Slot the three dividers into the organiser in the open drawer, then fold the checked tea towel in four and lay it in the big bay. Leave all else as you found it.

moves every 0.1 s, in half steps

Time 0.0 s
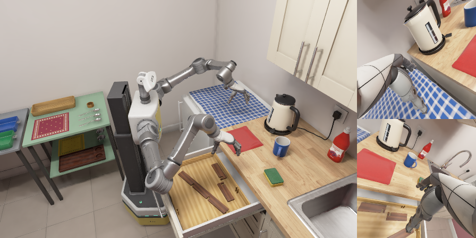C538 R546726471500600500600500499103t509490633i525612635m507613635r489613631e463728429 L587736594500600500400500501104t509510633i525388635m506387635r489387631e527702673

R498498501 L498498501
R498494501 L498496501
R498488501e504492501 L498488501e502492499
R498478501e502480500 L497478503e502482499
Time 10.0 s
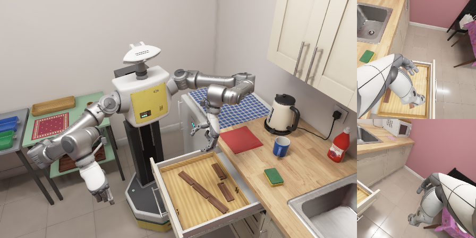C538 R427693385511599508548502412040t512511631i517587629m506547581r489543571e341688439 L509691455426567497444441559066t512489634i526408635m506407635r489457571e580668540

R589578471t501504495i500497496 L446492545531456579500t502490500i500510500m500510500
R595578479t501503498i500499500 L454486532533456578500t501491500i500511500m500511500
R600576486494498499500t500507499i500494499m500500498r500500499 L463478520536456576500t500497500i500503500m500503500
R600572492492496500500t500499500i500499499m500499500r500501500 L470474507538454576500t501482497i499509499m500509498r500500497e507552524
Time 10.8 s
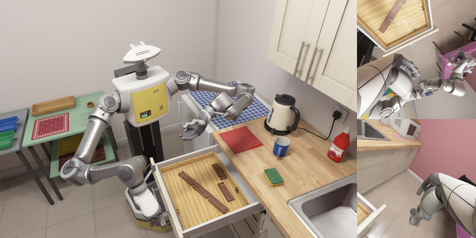C538 R467724379509600502552496415027t514520625i517580626m506547579r489544570e374709430 L495680457416485448519402498039t514477634i525421636m507421635r490457571e584692552

R610558523474482506500t499496499i499505500m500500501r500500501 L517486461541454571500m500501500
R613554528467476509500t500498499 L524490456541454571500
R611552534460466511500 L533498454541456571500
R608550539454458512500 L539506456541456573500
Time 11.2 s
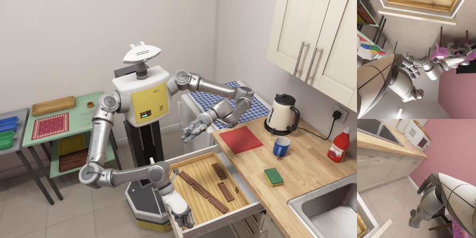C538 R491736382503598482566484426032t514517624i516584626m506547580r489543571e391717431 L502677446453471417569429486039t514477634i525422636m507422635r489457572e584698555

R596550547449446515500 L545516457541456573500
R579552551448434519500e521514507 L546524459541456573500
R550560557454426520500e494502501 L550532462540456575500
R526564564466424521500e479490495 L553538467538454575500
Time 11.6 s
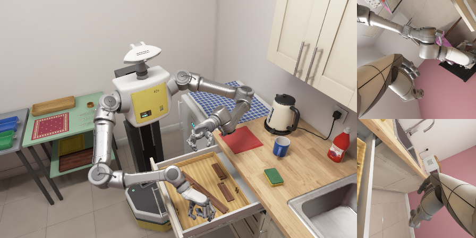C538 R512749392508584446595477477033t514517624i516585626m506547580r489543571e397720432 L516683435501490401599487503039t514477634i525422636m507422635r489457572e585697557

R511566578485426519500e476476488 L553546473536454574500
R505564594502432519500e483460484 L555554482534454574500
R503554603514442518500e500450482 L557562493532452573500e498514500
R505546610523452516500e517446481 L557564503530450575500e496528501
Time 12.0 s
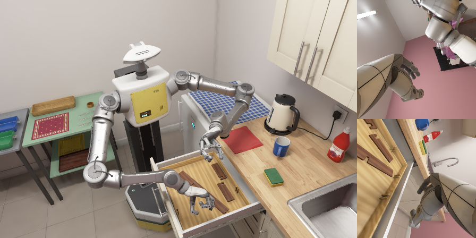C538 R515763412522584451596490527033t514517624i516585626m506547580r489543571e393713429 L530696431531526409585536539039t514477634i525422636m507422635r489457572e585694557

R508536615527462517500e533446483 L554570515528450574500
R507528619531468517500e546446486 L552572524526448574500
R507522621533472518500 L551572538522444573500
R505518620532474522500 L548570550521442570500
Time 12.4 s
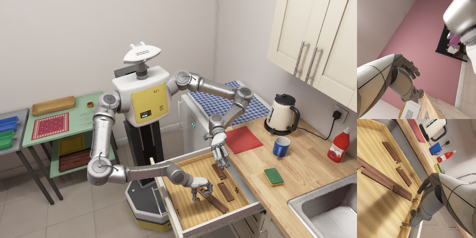C538 R517771438521595475587494549033t514517624i516585626m506547580r489543571e401703427 L542713436537563431534560573039t514477634i525422636m507422635r489457572e584703560

R499514621531478526500 L543570561517438570500e490552518
R493512618531482528500 L540566569514438565500e489548520
R491508592523488524500 L529548560510450545500
R490508559514492518500 L517528543506466526500
